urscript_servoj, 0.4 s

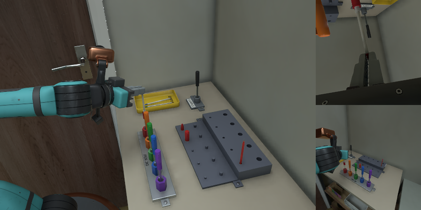R joints 2 -42 138 64 38 -72, 417 110 204, 78 52 -34, -56 83 1, 4. Camera 363 -569 597, 13 82 -56, 97 -21 -8
servoj([0.0350, -0.7396, 2.4107, 1.1252, 0.6563, -1.2642])
rq_move(245)

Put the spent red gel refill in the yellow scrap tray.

servoj([0.0609, -0.6764, 2.2227, 0.9636, 0.8997, -1.1372])
rq_move(242)
